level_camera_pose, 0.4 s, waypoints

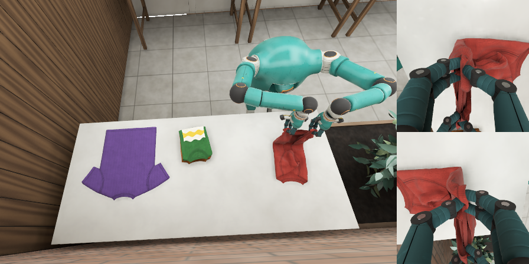R 448 977 475, 0 100 -1, 8 1 100, 0, tips 0 -6 143, 12 8 145, -12 7 145. L 576 978 464, -2 100 -1, -8 -1 -100, 0, tips 0 7 143, 12 -8 145, -12 -8 145. Base. Camera 1963, -3 90 43, 100 4 0
R612744369500600499508501600000t500500500i500500500m500500500 L644744366498600499492499400000t500500500i500500500m500500500 B500500500

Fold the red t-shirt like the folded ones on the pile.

R611744361500600498508502600000t500506497i500493497m500493497 L643744358498600498492498400001t500493497i500505498m500507497
